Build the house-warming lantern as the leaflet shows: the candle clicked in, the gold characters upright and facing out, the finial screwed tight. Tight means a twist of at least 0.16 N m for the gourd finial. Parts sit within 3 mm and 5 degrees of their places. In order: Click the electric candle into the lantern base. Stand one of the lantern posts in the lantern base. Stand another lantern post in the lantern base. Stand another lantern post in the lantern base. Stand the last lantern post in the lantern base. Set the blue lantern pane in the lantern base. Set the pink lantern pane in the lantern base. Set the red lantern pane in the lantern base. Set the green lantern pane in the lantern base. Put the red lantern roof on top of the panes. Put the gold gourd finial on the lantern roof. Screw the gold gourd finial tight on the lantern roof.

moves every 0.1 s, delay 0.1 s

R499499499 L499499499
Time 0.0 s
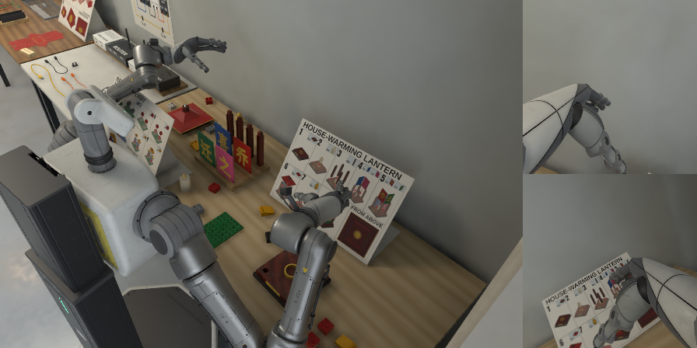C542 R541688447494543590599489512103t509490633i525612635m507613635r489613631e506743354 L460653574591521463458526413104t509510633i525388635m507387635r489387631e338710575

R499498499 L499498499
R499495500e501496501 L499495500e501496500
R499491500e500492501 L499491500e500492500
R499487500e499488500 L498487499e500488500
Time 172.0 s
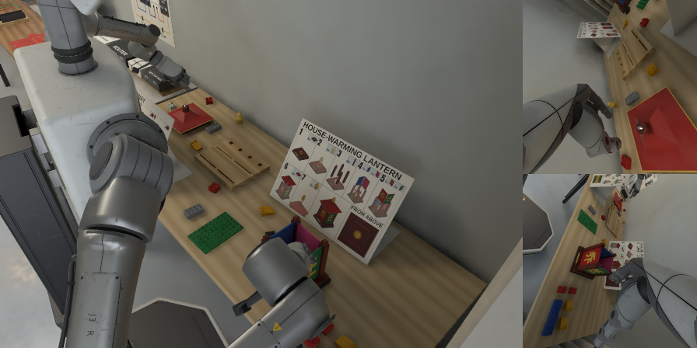C542 R525672360552585496483515597103t509490633i525612635m507613635r489613631e448641281 L418714624526588540416500554028t514480634i516419636m507453580r489456571e349620559

L498518499506514496500t500501500
L498516499505512496500
L499513499504510496500
L499510499503508497500
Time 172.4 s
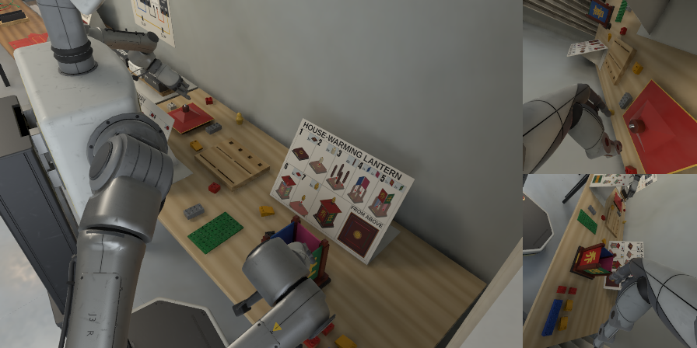C542 R525672360552585496483515597103t509490633i525612635m507613635r489613631e448641281 L418722624539582541428500570033t513483634i516416636m507453580r489456571e351632558

L499506499502506498500
L499503499
hold
hold
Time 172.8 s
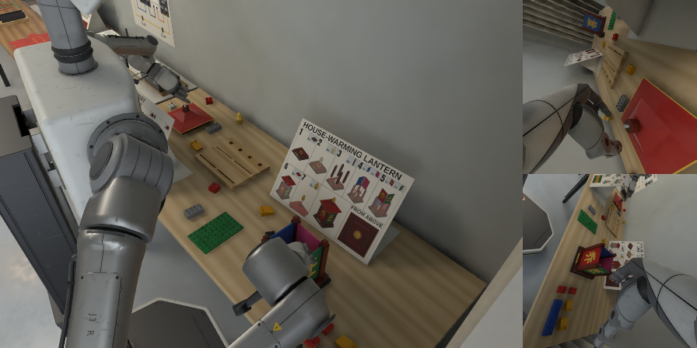C542 R525672361552585496483515597103t509490633i525612635m507613635r489613631e448641281 L418725624546580539435500576033t513483634i516416636m507453580r489456571e355638557

hold
L500510500
L500521500
L501524499
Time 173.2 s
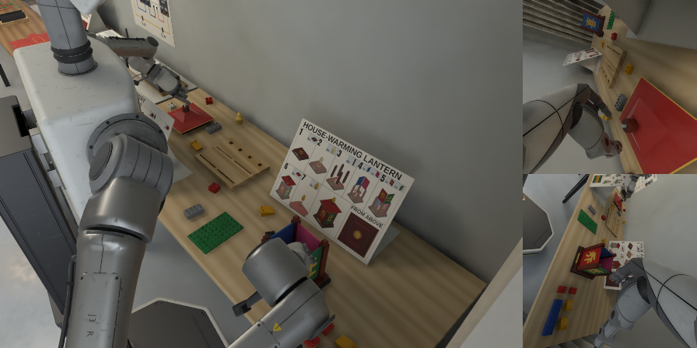C542 R525672360552585496483515597103t509490633i525612635m507613635r489613631e448641281 L418730624546580539435500576033t513483634i516416636m507453580r489456571e358642557

L500520499t500498500i500502500
L500516499t501495500i500505500
L499511499
L499505499t500498500i500503500
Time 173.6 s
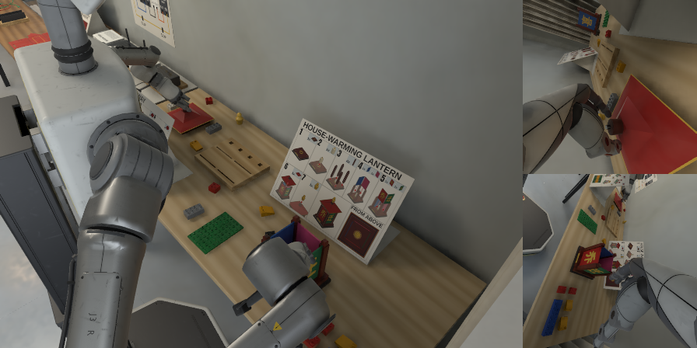C542 R525672360552585496483515597103t509490633i525612635m507613635r489613631e448641281 L418737624546580539435500576027t514480634i516420636m507453580r489456571e363648557

L500501499t501491498i501510498m500500498r500500499
Lt500499500i500501500m500499500r500500501
Lt500496499i500506499m500500499r500501500
Lt499503501i499498501m500500501r500500501
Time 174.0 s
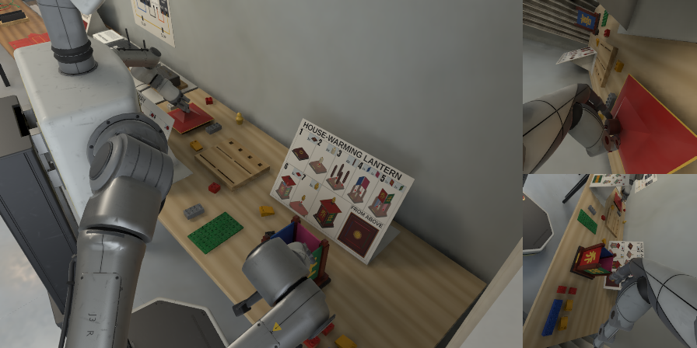C542 R525672360552585496483515597103t509490633i525612635m507613635r489613631e448641281 L418738624545580539435500576020t514475633i517425635m507453579r489457571e364648556

Lt500498500i499503500
Lt500498501i499503501
Lt501496500i500505500
Lt500496500i500506500
Lt501496500i501507499
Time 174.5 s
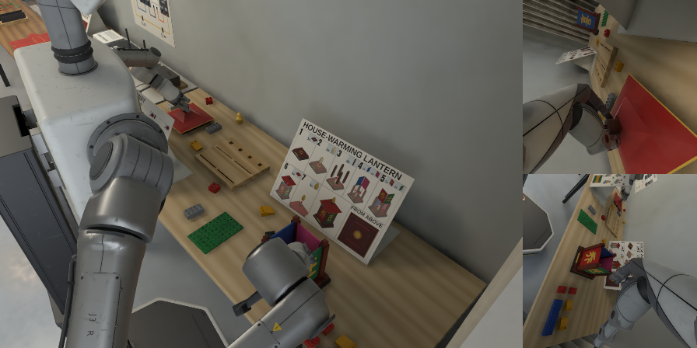C542 R525672360552585496483515597103t509490633i525612635m507613635r489613631e448641281 L418738624545580539435500576017t515473634i516427636m507453580r489456571e364648556

Li500502499
Lt500499500i501504499
Lt501490498i502513497m500500499r500500498
Lt502480494i504522493m500500496r500500497
Lt502475492i504527491r500500497
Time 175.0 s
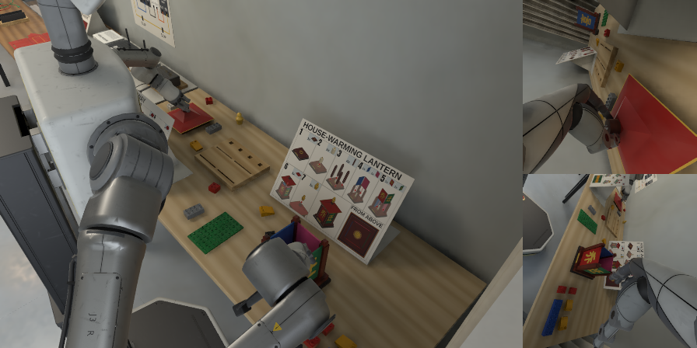C542 R525672360552585496483515597103t509490633i525612635m507613635r489613631e448641281 L418738624545580539435500576013t515471634i517430636m507453579r489456570e364648556

Lt502475492m500500497r500500497
Lt503475492i504526490m500500497r500500497
Lt502475492m500500497r500500497
Lt502475491m500500497r500500497
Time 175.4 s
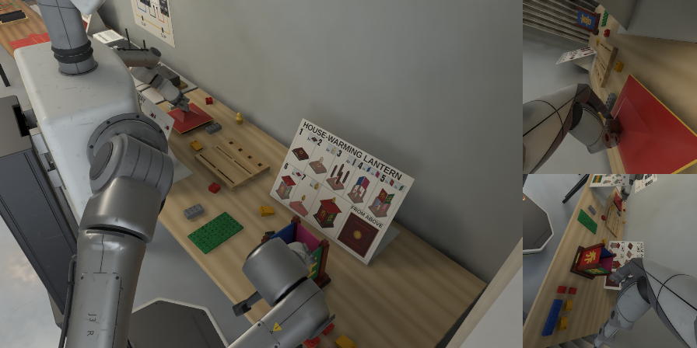C542 R525672360552585496483515597103t509490633i525612635m507613635r489613631e448641281 L418738624546580539435500576012t515470634i518431636m507453574r489456566e364648556

Lt503475491m500500497r500499497
L499498499t503475491m500500497r500499497
L499490499t503475492m500500497r500499497
L499479499t503475492m500500497
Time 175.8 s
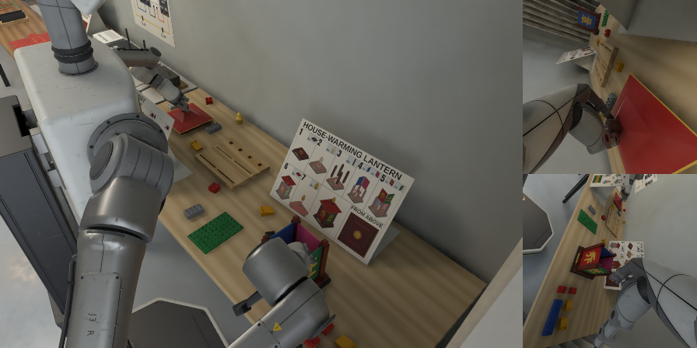C542 R525672361552585496483515597103t509490633i525612635m507613635r489613631e448641281 L418737624545580539434500575012t515470634i519431636m507453571r489455562e362647556

L501468499t503475492m500499498r500499498
L503461496t503475492m500499498
L508454493t504475492m500499499r500498499e477464504
L514451491e481460505
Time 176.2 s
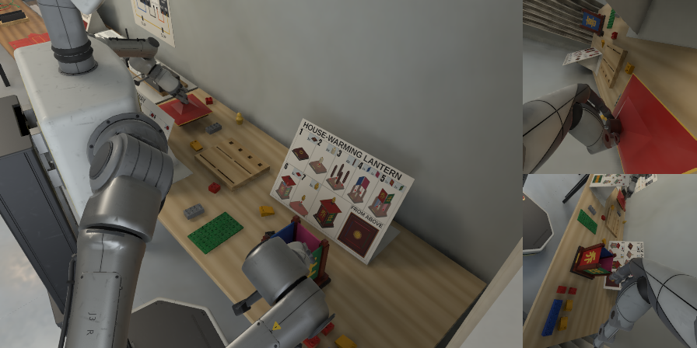C542 R525672361552585496483515597103t509490633i525612635m507613635r489613631e448641281 L420722624545580540434500575013t515470634i519431636m507452568r489454560e352636557

L521450487e485460505
L527453483e490462504
L531455481
L534458479
